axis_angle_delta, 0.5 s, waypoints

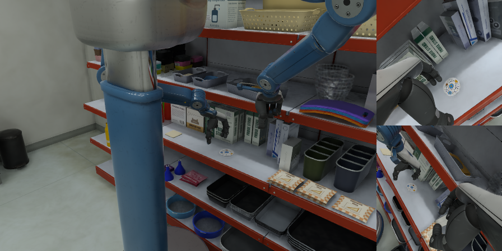R 286 -349 312, 0 -1 -100, 88 47 -1, 15, tips 24 41 155, 25 92 156, 9 62 105, -14 57 94, -30 56 85. L 390 -37 118, 0 -1 -100, -100 9 0, 96, tips 21 -8 177, 34 -125 178, 9 -126 178, -14 -57 93, -31 -56 84. Camera -749 -886 809, 67 63 -40, 68 -73 -1

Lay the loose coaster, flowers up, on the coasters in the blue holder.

right position: 0.0 0.0 0.0; gripper: 1.5; thumb: 0.0 0.0 0.0; index: 0.0 0.0 0.0; middle: 0.0 0.0 0.0; little: 0.1 0.0 0.0
left position: 7.2 -2.5 -9.7; rotation: 0.06 0.53 0.85 1.3; gripper: 9.7; thumb: 0.0 0.0 0.0; index: 0.0 0.0 0.0; middle: 0.0 0.0 0.0; ring: 0.0 0.0 0.0; little: 0.1 0.0 0.0
